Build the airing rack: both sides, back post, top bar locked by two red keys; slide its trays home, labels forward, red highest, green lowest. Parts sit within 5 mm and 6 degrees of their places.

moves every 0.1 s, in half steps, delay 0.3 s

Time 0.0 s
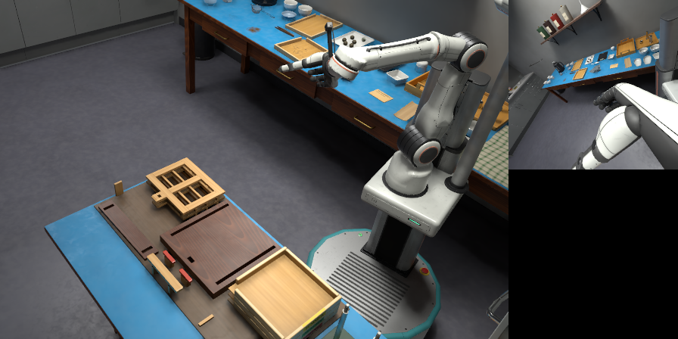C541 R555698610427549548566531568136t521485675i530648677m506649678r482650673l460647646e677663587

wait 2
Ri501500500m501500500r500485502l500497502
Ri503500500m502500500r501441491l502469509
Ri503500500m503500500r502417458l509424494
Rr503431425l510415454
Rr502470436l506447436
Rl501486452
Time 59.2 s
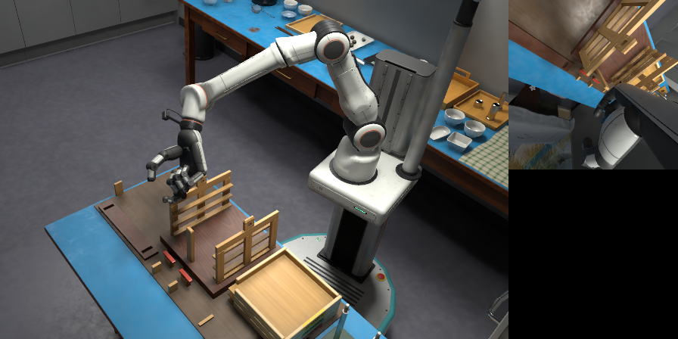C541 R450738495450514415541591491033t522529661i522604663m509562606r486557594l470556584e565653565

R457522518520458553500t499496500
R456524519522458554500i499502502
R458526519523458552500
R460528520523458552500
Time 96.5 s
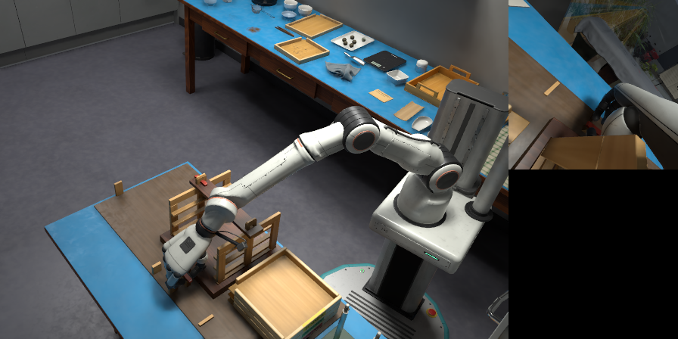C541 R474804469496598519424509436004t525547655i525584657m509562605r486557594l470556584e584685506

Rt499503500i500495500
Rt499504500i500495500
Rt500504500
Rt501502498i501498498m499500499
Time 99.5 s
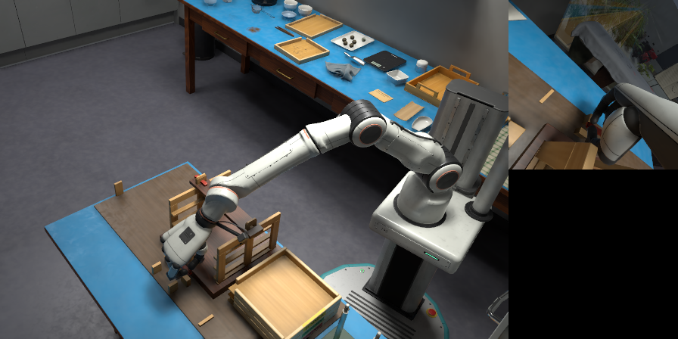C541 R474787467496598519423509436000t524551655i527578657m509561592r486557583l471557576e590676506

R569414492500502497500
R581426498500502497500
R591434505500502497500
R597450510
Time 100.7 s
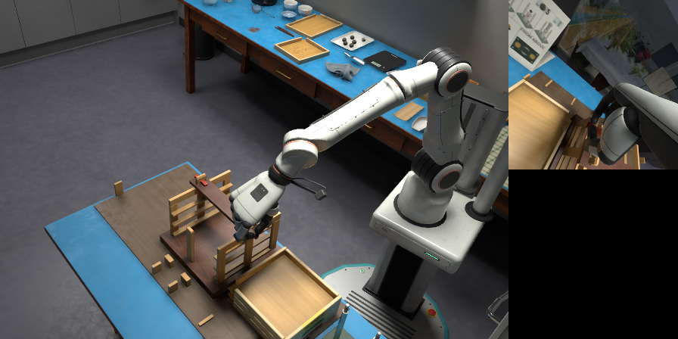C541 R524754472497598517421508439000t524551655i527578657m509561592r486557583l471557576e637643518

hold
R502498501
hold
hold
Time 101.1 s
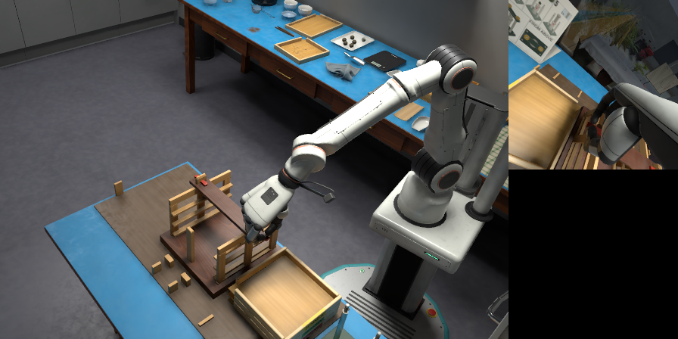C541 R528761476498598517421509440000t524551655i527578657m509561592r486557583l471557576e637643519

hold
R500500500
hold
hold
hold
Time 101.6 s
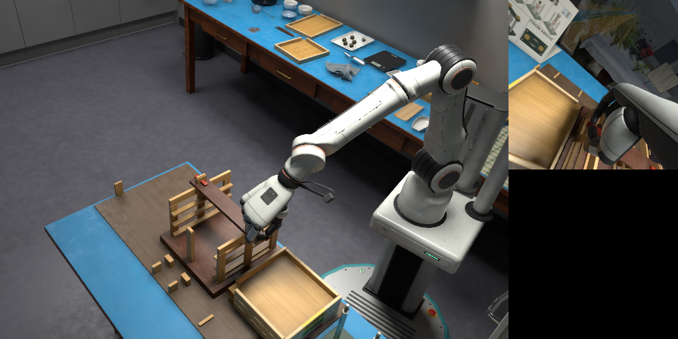C541 R528761476498598518421510440000t524551655i527578657m509561592r486557583l471557576e636643519

R500500503499502502500
R499502504499506502500
R497502508
R494500508500502500500
R493498510
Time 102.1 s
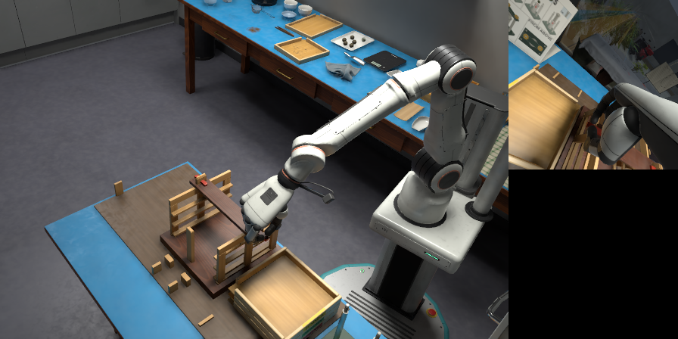C541 R527761476498599517419509441000t524551655i527578657m509561592r486557583l471557576e636643519

R493498510
R494500511
R496500509
R494500508
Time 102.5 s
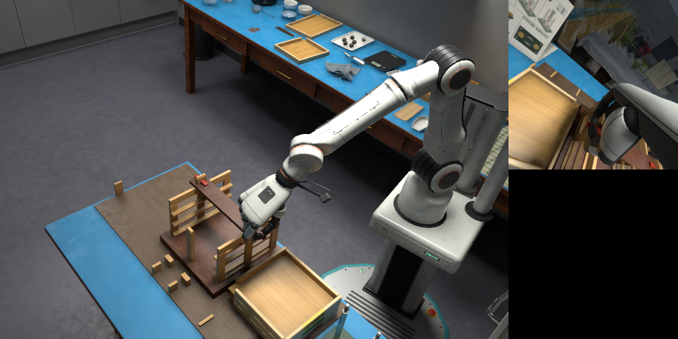C541 R526761478499599517419509442000t524551655i527578657m509561592r486557583l471557576e635644519

hold
R500498503
hold
hold
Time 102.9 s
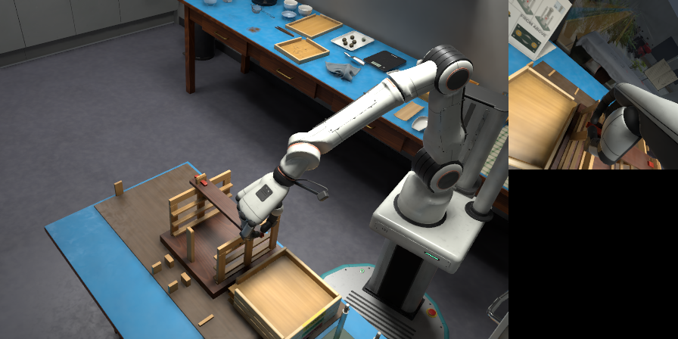C541 R524762480499599517419509442000t524551655i527578657m509561592r486557583l471557576e634644519

R497500508
R489500514
R487500518
R488498516
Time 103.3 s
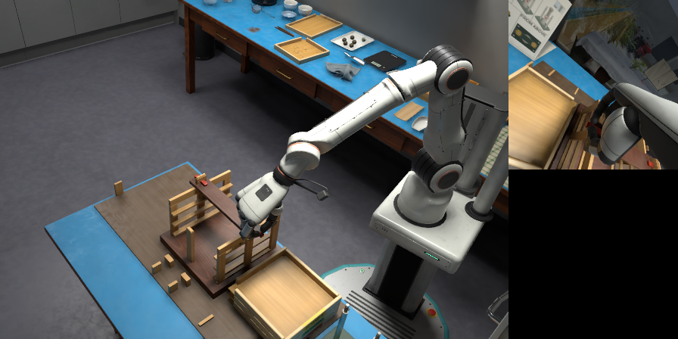C541 R524761480499598517419509442000t524551655i527578657m509561592r486557583l471557576e634644519

R490496513
R492498511
hold
hold
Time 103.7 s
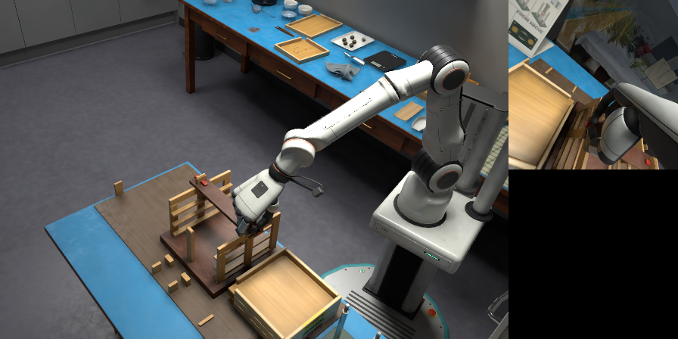C541 R521761483499599517419509442000t524551655i527578657m509561592r486557583l471557576e633644519

hold
Rt500503499i500497499l500499500
Rt499500500i500499500l500500501
Rt500499500i500501500l501500500
R502498501t500498500i500502500l501500500
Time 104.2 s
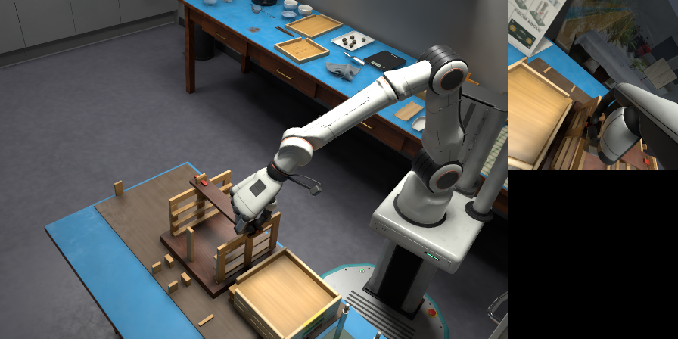C541 R520762484499598517419509442000t524551655i527578657m509561592r486557583l471556576e632645520

Rt501497500i500503500l501500500
Rt501493500i499509500m500500505r500499503l500499502
Rt500496499i498508499m500500509r500498504l500500504
Rt500499499i499506499m500500509r500500508l500499504
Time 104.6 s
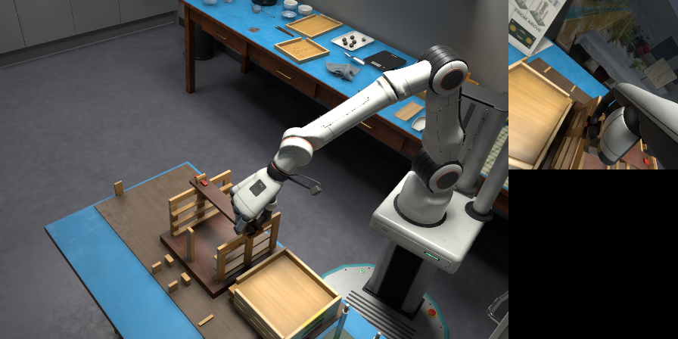C541 R520761484499598517419509442000t524549655i527580658m509561592r486557583l470556576e632645520

Rm500500507r500501505
Rt500501500r500501505l500500502
R504492498m500501503l501500503
R508482496r500500502
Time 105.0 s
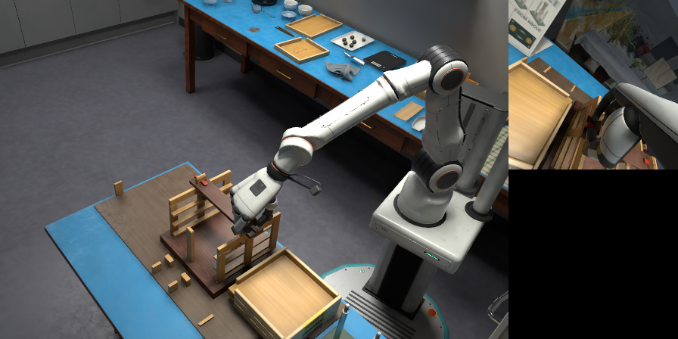C541 R520761484499598517419509442008t525545654i525588657m509561602r486556590l470555580e632645520

R509468494l501500503
R511458496l500500502
R512456497
R511462498r500501501
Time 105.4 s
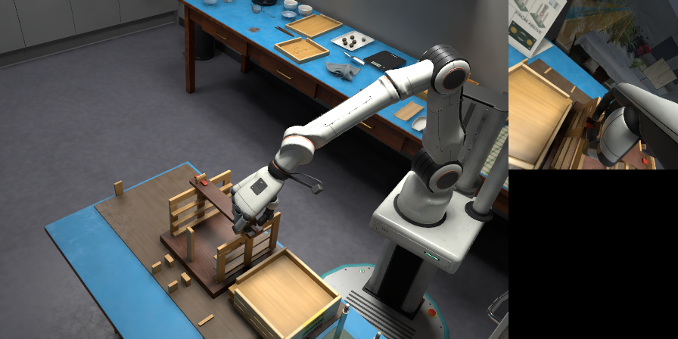C541 R521758483498599517419509442008t525546655i525588657m509562605r486557593l470555583e634644520

R507476500
R503488500
hold
hold
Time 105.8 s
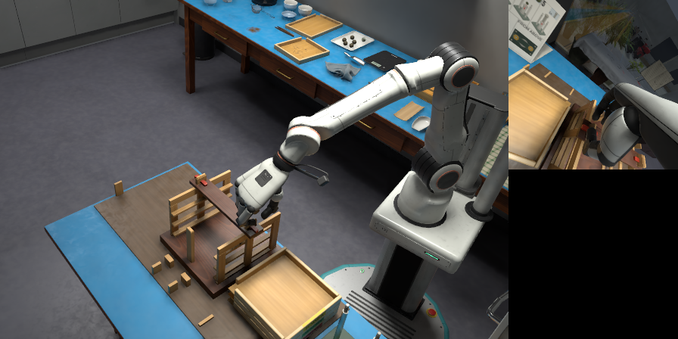C541 R524750483498599517419509442008t525546655i525588657m509562605r486557594l470555585e639643521

hold
Rt500499502i499502503m499500502
Rt500490510i498514514m499501516
Rt499471521i498534521m498514544
Rt500453520i503549516m498555565
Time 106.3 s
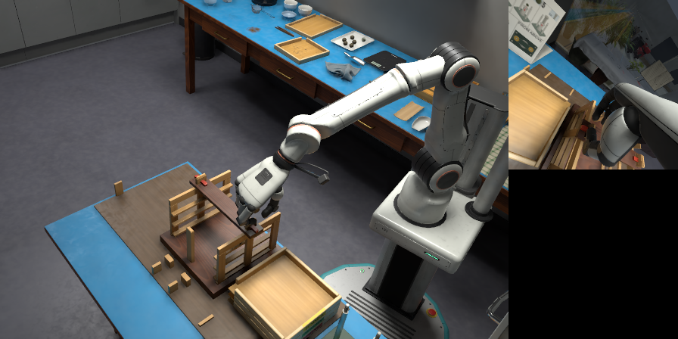C541 R523750483499598517419509442008t525546655i525588657m509562605r486557594l470555585e639643521

Rt498452509i509538506m498580552
Rt498469499i507522498m501568523
Rt498486497i506508498m503535503
Rm503512499
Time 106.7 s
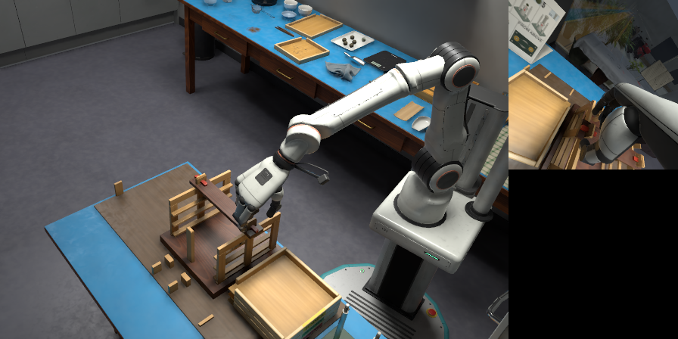C541 R523750483499598517419509442088t524506678i525635680m507596668r486557594l470555585e639643521

hold
R504496498498504499500t499506502i501494501m500493500
R505492494497508500500t500512501i500488501m500488500
R508490486497516500500t500515501i500488500m500488500
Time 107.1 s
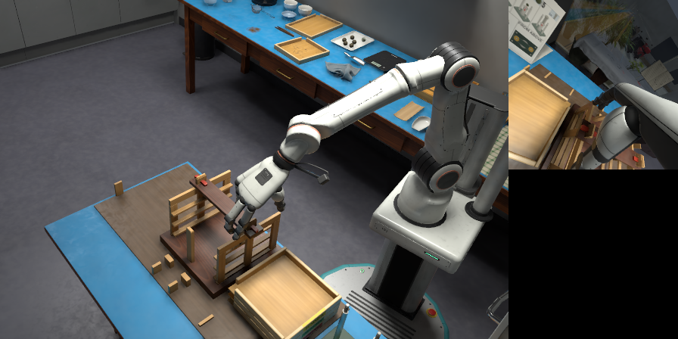C541 R523750483499598517419509442136t522484675i533648677m509649678r486557594l470555585e639643521

R513494480496524499500i500490499m500488500
R516496475496532499500t500506500i500489500m500488500
R519498472496534499500i500488500m500488500
R523500470496536499500t499501498i500487500m500488500
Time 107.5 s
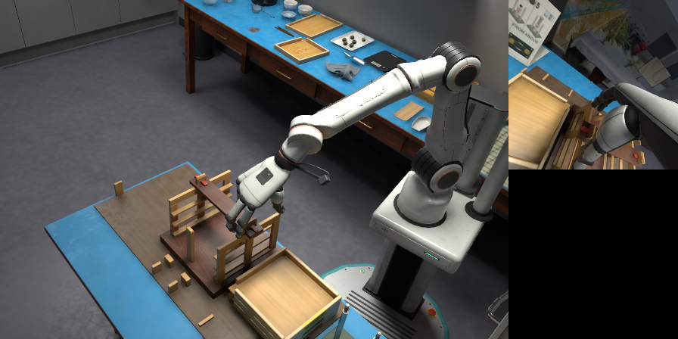C541 R525749481501599515414508450117t522497677i533635678m509636678r486557594l470555585e641642521

R526506469494540498500t500508500i500488500m500488500
R529508464493544500500t500512500i500488500m500488500
R533510462493548500500t500512500i500488500m500488500
R537514460491554498500t500511500i500488500m500488500
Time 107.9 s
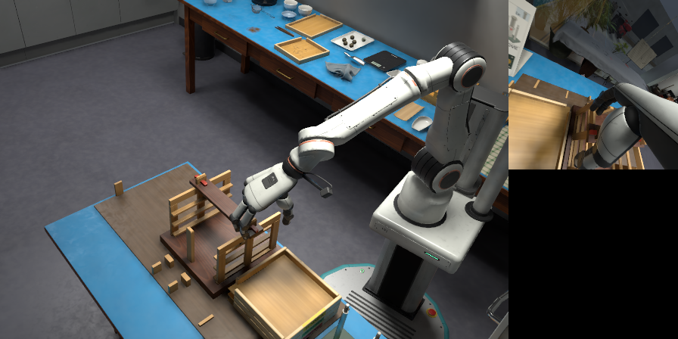C541 R529749474505599510404508474096t521502677i533619678m509620678r486557594l470555585e643642519

R543520460490560497500t500511500i500488500m500488500
R550524460490564497500t500511500i500488500m500488500
R553526462491566496500t500511500i500489500m500488500
R552528467491568496500t500511500i500495500m500495500
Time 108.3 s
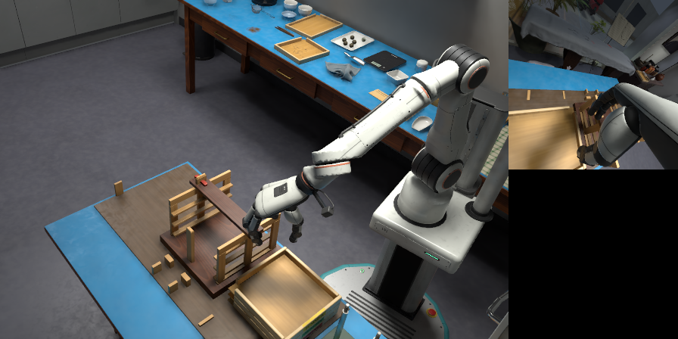C541 R537752465508600501401508512066t521517677i533603678m509604678r486557594l470555585e643642516

R552530471488568496500t500511500i500496500m500496500
R552530477488568496500t500512500
R555530484489568494500t500503499i500497499m500497499r500500499
R553532490489568494500t501514496i499492498m500492497r500500497l500501497
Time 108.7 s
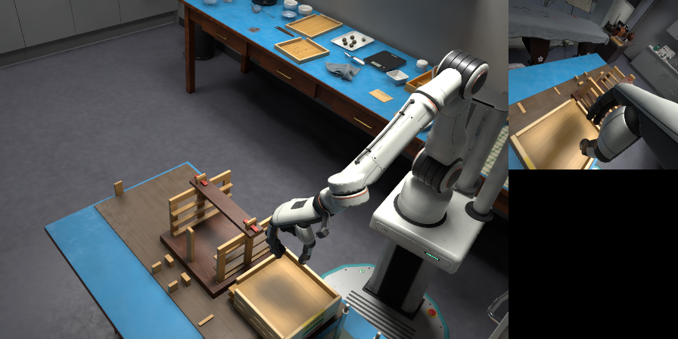C541 R548758457506599488420512558040t521531677i533592678m509592678r486557594l470555585e641644510

R550534493488568493500t500504500i500501500m500499500r499500500l501500500
R550534500486570495500t500507499i500498500m500498500r499500499l501500500
R548532506486570495500t501516496i499494498m499494498r500501497l500501497
R546534512488570493500t500497501i500502501m500502501r500500501l500500501
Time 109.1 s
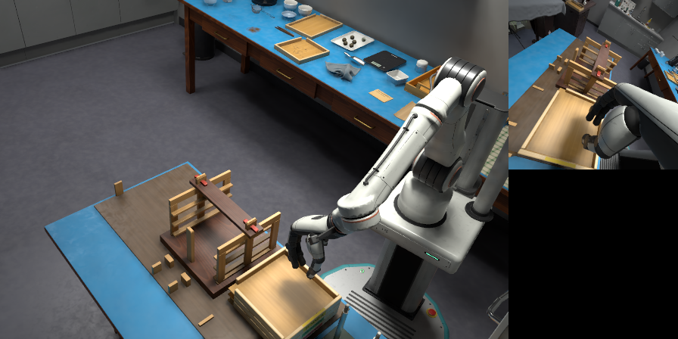C541 R559765453499597478460520589021t522544675i533586677m509586676r486557592l470556583e638646504

R541534518488568493500t499493502i501505501m500505501
R539534524486570495500l500500502
R536534532486570495500
R529532534486566495500l501500500
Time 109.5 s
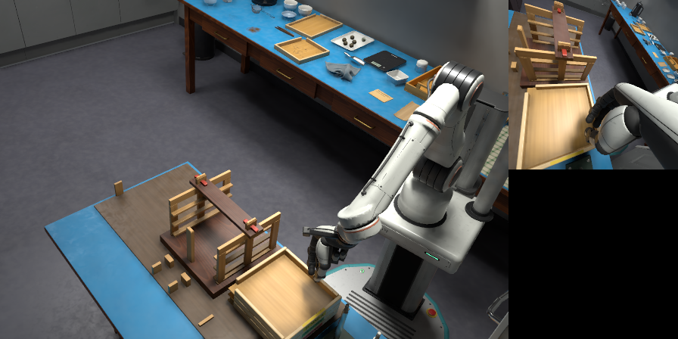C541 R568772453487595472510529595016t522549675i533586677m509586677r486557592l470556583e636646503

R521532538488562496500
R513530532491548496500
R509530524494530495500
R504520515497514498500
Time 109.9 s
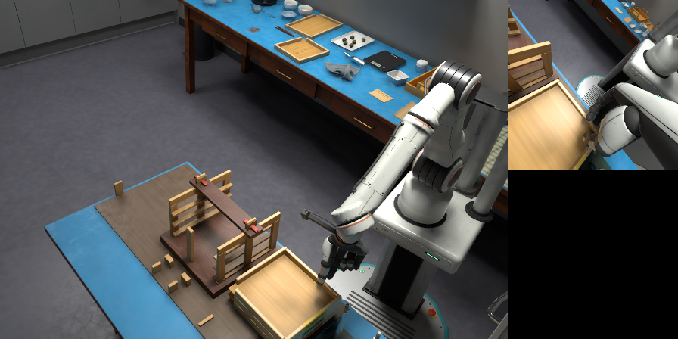C541 R574780460475593473555537575026t521542676i534590678m509590677r486557594l470556584e635646506

R501508508
hold
hold
R500512500
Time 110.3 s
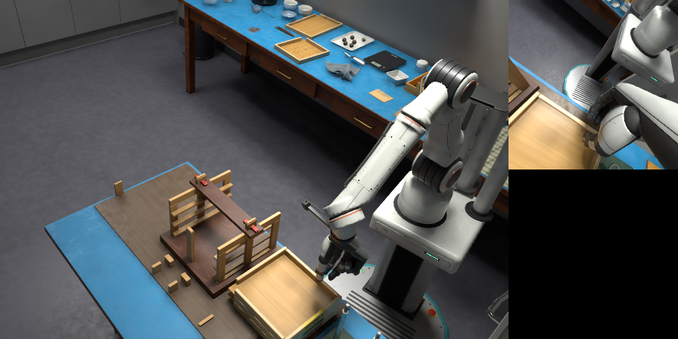C541 R575785465471592475570538561026t521542676i534590678m509590677r486557594l470556585e634646506

R500524500
R502532501
R500530503
R500522503
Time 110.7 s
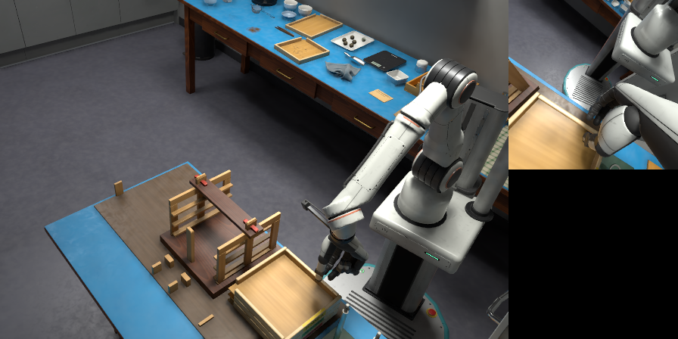C541 R575787465471593475570538561026t521542676i534590678m509590677r486557594l470556585e632647505

R502514501
R502506501
hold
hold
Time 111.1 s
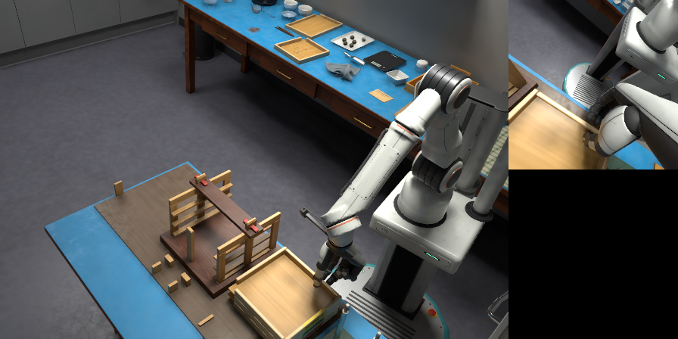C541 R575793465471593475570538561026t521542676i534590678m509590677r486557594l470556585e629649503

Rt500502500i500498500m500498500
Rt500504500i500496500m500496500
hold
Rt500503500i500496500m500496500
Rt500503500i500496500m500496500
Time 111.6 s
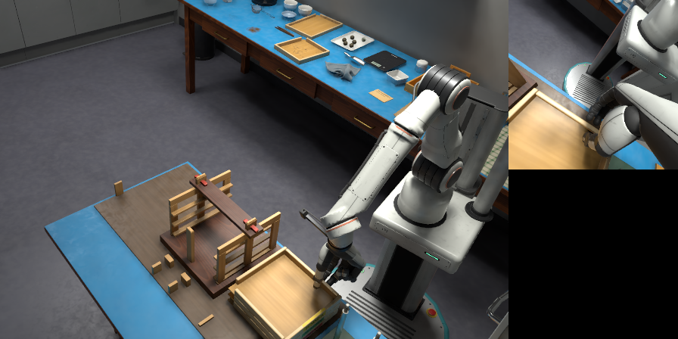C541 R575794465471593475570538561024t521543676i534589678m509589677r486557594l470556585e629649502

Rt500503500i500496500m500496500
Rt500503500i500496500m500496500
Rt500503500i500496500m500496500
Rt500499500i499500500m500501500
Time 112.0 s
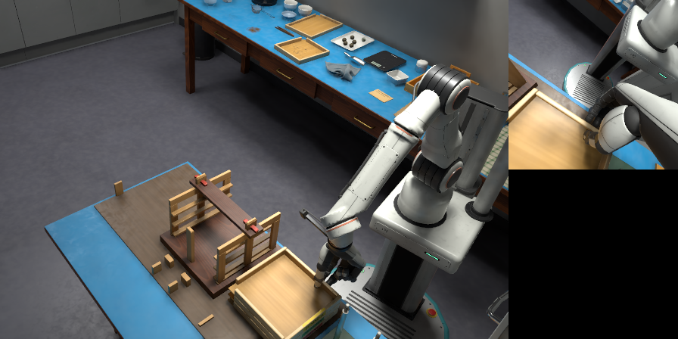C541 R575794465471593475570538561015t521548676i534583678m509584678r486557594l470556585e629649503

Rt501513496i498495498m500495497r500500498l500500498
Rt503527490i497488495m499489494r500500496l500500496
Rt504537485i497483493m499484492r500500496l501500496
Rt504534485r500500496l501501496
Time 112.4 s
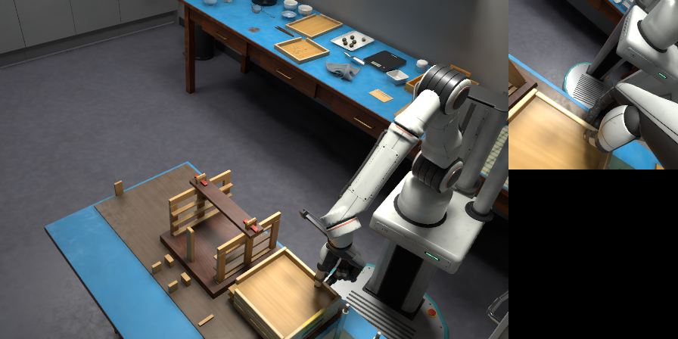C541 R575793465471593475570538561011t521549676i533581678m509581677r486557594l470556584e629649502

Rt504534486i497483493m499484492r500500496l501501496
Rt504533486m499483492r500501496
Rr500501496l500501497
R500500500r500501496l500501497
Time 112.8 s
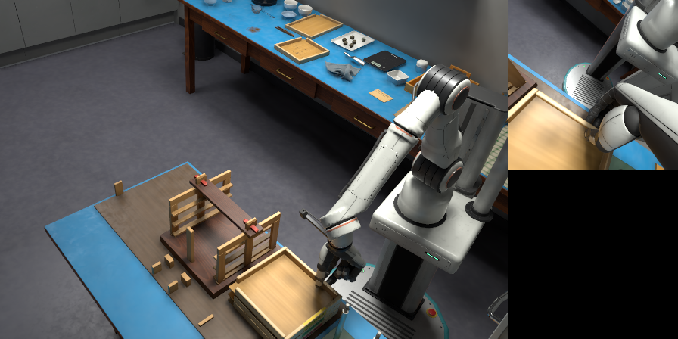C541 R575794465472593476570537561007t521552675i533580677m509581677r486557588l470557579e629649502

Rl502497500
Rl502497501
Rl502497502
hold
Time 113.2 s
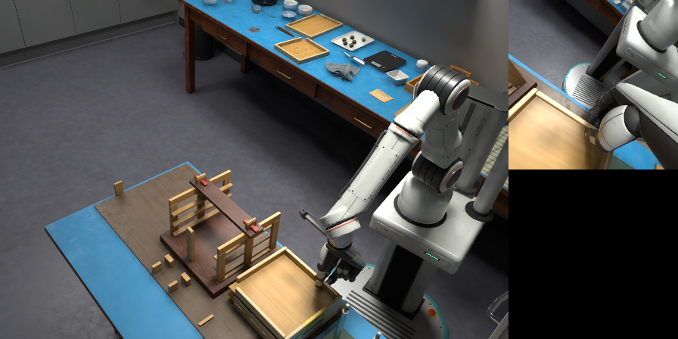C541 R575794465472593476570537561007t522552675i533580677m510581677r486558583l470556576e629649502

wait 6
R500486500502498504500
R506468499506498509500
R516448505506498509500
R526430515504498505500
R535416526502494504500
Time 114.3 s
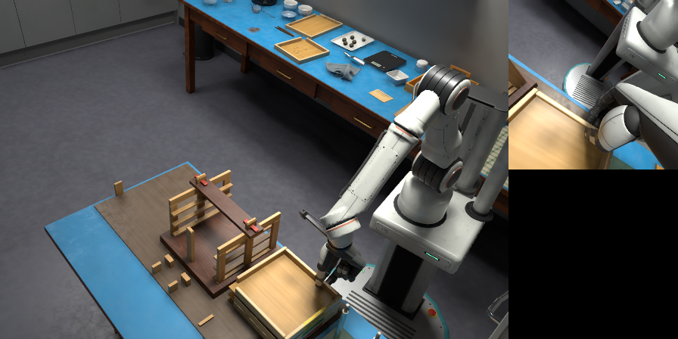C541 R575792465471593477569537562007t522552676i533580677m510581677r486558583l471554577e631648503

R536410535500490503500
R536406545502486501500
R529406552500484500500
R514410561500480500500
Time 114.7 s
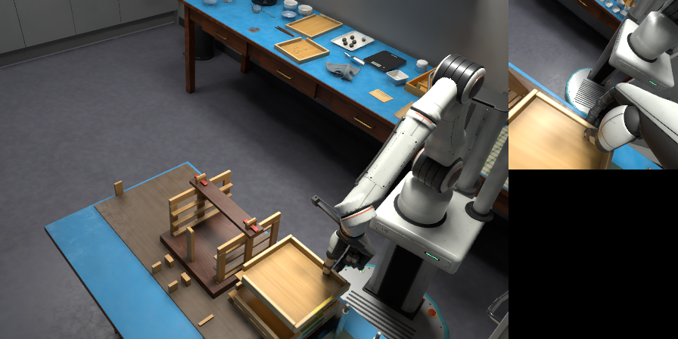C541 R581776468468592478565538566007t522552676i533580677m510580677r486558583l471554577e646642515

R503416570502476501500
R490426580503472502500
R479436589503468502500
R468450596502468501500
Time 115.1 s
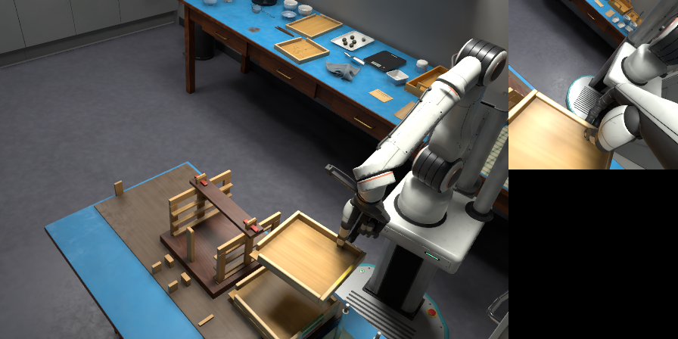C541 R586756480472592473555539574007t522552676i533580677m510580677r486558583l471554577e663641530

R462462601502468501500
R461474603503470502500
R461482603503470502500
R461490606503472502500
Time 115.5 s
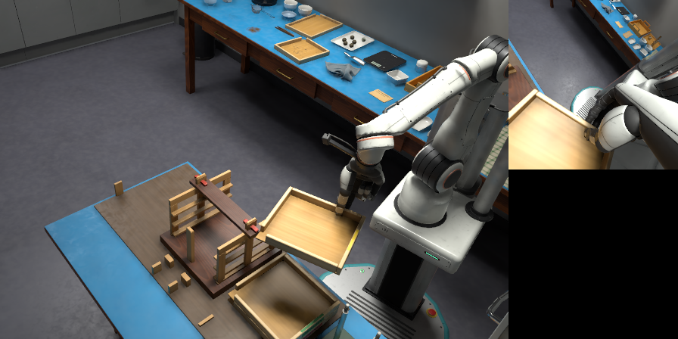C541 R582744499479592466535539585007t522552676i533580677m510580677r486558583l471554577e677643535

R464494608503474502500
R469500609503476502500
R470504610503476502500
R473508607503476502500
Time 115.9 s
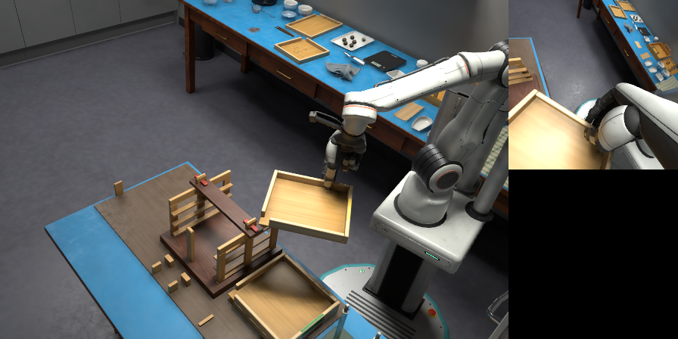C541 R574740521487592463515539591007t522552676i533580677m510580677r486558583l471554577e680643529

R475512606502476504500
R477516608502478504500
R479520609503478502500
R478528606503478502500
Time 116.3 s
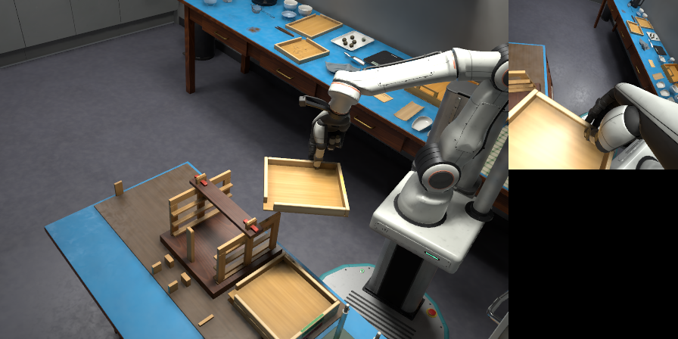C541 R568742545495592461497539592007t522552676i533580677m510580677r486558583l471554577e674642523

R475534604502478504500
R469544594502476504500
R464556588503472502500
R456568569503468502500
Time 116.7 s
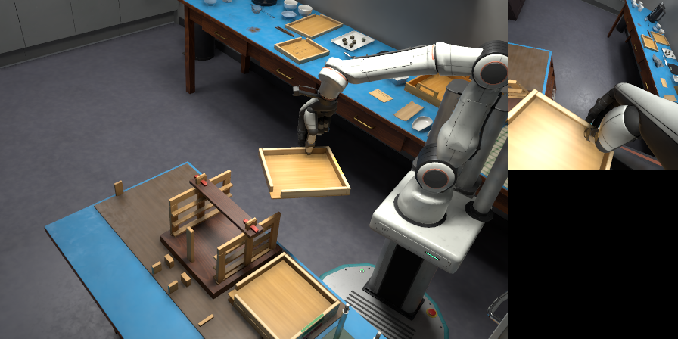C541 R563747568501592461480539590007t522552676i533580677m510580677r486558583l471554577e660640525

R446576549502466504500
R438582523502464504500
R436582505502464504500
R441576488500468503500
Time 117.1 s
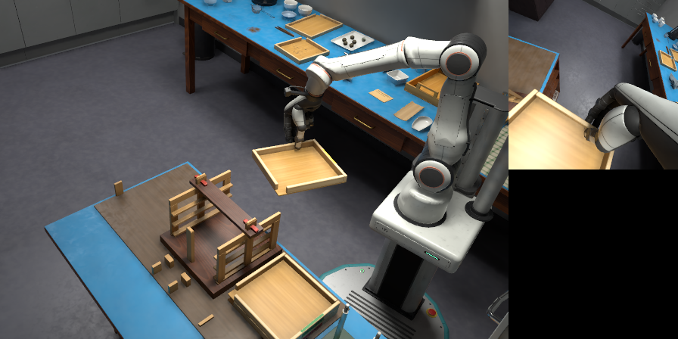C541 R554760585510592462459538583007t522552676i533580677m510580677r486558583l471554577e641643537

R450564480500472503500
R462542477500482503500
R474522481500490503500
R488508489
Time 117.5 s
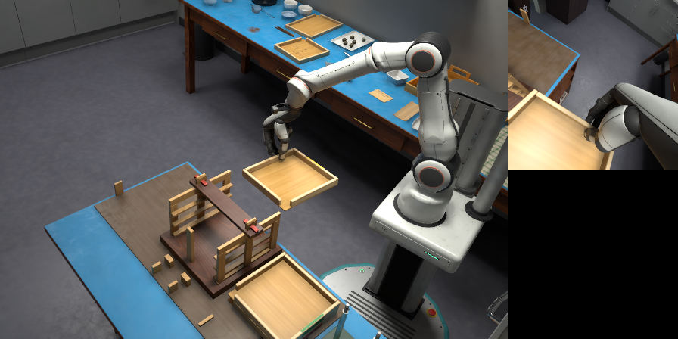C541 R542777586520592467439538570007t522552676i533580677m510580677r486558583l471554577e626649545

hold
R500500500499500502500
hold
R501498498
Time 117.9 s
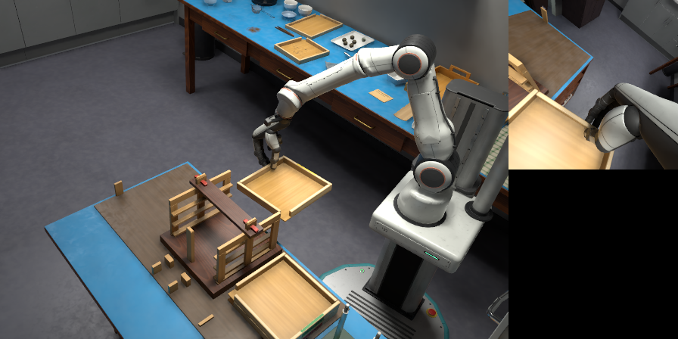C541 R537782583521593469434537565007t522552676i533580677m510580677r486558583l471554577e623650545

R501496496500502503500
R500496493504502505500
R499498492506500505500
R498498493505500504500
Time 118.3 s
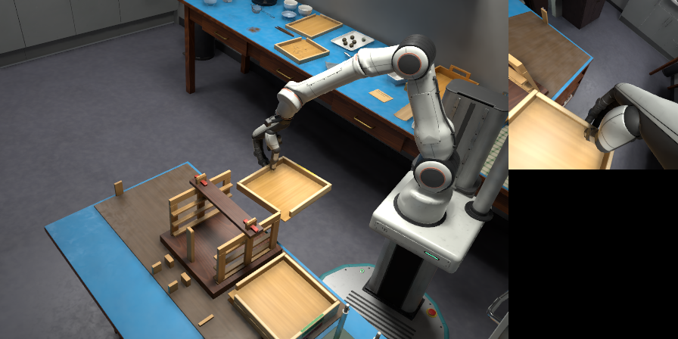C541 R536782583520593469434536565007t522552676i533580677m510580677r486558583l471554577e623650545

R499498494
R502498497500500500500
hold
hold
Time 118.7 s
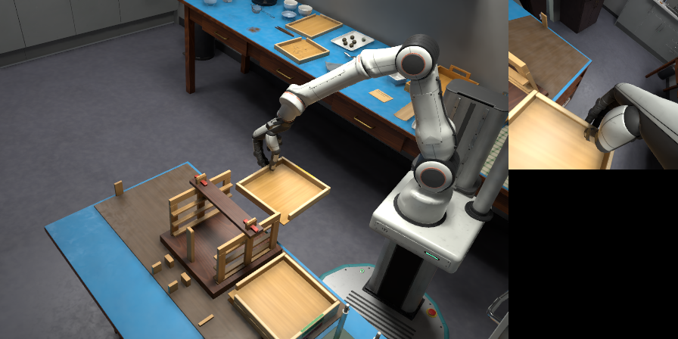C541 R536782582517595473433531567007t522552676i533580677m510580677r486558583l471554577e624649544

hold
hold
R500496497
R495496494500502500500
